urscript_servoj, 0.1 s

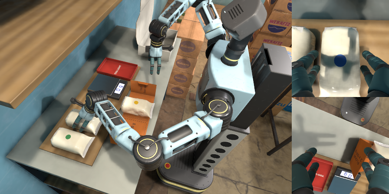R joints 139 35 -125 120 -57 71 135, 382 -118 997, 0 0 -100, -36 93 0, 99, tips 19 -58 131, 19 58 131, -19 58 131, -19 -58 131. L joints 77 49 -81 87 -117 66 -49, 632 266 884, 47 0 -88, 0 -100 0, 92, tips 19 54 131, 19 -54 131, -19 -55 131, -19 55 131. Torso joints 644. Base. Camera 242 656 1636, 14 -63 -76, -96 -28 6
servoj([2.4282, 0.6195, -2.1836, 2.0874, -0.9872, 1.2444, 2.3603]) # right
rq_move(29) # right
set_thumb([0.019, -0.058, 0.131]) # right
set_index([0.019, 0.058, 0.131]) # right
set_middle([-0.019, 0.058, 0.131]) # right
set_ring([-0.019, -0.058, 0.131]) # right
servoj([1.3395, 0.8603, -1.4089, 1.5157, -2.0370, 1.1594, -0.8556]) # left
rq_move(46) # left
set_thumb([0.019, 0.054, 0.131]) # left
set_index([0.019, -0.054, 0.131]) # left
set_middle([-0.019, -0.055, 0.131]) # left
set_ring([-0.019, 0.055, 0.131]) # left
set_torso([0.644])
set_base([0.000, 0.000, 0.0000])

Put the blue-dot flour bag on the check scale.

servoj([2.4272, 0.6187, -2.1837, 2.0859, -0.9872, 1.2445, 2.3595]) # right
set_thumb([0.019, -0.057, 0.131]) # right
set_index([0.019, 0.057, 0.132]) # right
set_middle([-0.019, 0.058, 0.132]) # right
servoj([1.3007, 0.8527, -1.4240, 1.4990, -2.0649, 1.1114, -0.8452]) # left
rq_move(95) # left
set_thumb([0.019, 0.041, 0.131]) # left
set_index([0.019, -0.042, 0.131]) # left
set_middle([-0.019, -0.042, 0.131]) # left
set_ring([-0.019, 0.044, 0.131]) # left
set_base([0.000, 0.000, -0.0001])
